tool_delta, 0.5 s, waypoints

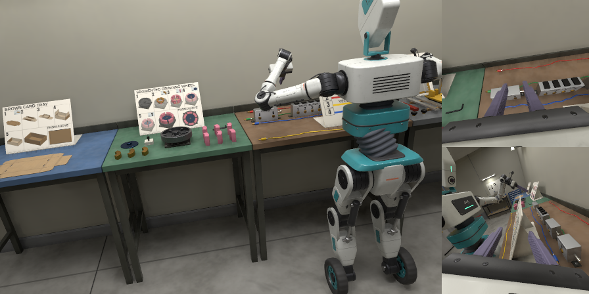R 966 502 2026, -94 23 -24, -11 47 88, 72. L 291 480 2045, -9 70 70, 99 0 13, 41. Base. Camera 733, -4 39 92, 99 10 0

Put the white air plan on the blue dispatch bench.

R500500500500500500478 L499500500500500501498
